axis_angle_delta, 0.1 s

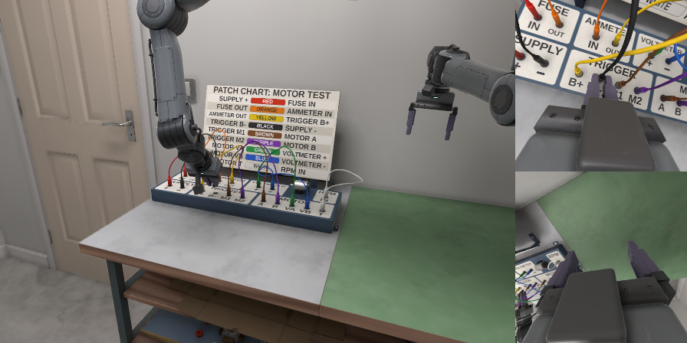R 369 -78 1121, 0 2 -100, 1 -100 -2, 94. L 40 482 955, 65 21 -73, 32 -95 0, 11. Base. Camera -732 -156 1353, 80 49 -34, 52 -85 1

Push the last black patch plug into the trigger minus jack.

right position: 0.0 0.0 0.0
left position: 0.6 0.2 -0.4; rotation: -0.34 0.76 0.56 0.2; gripper: 0.0
base: 0.0 0.0 0.0
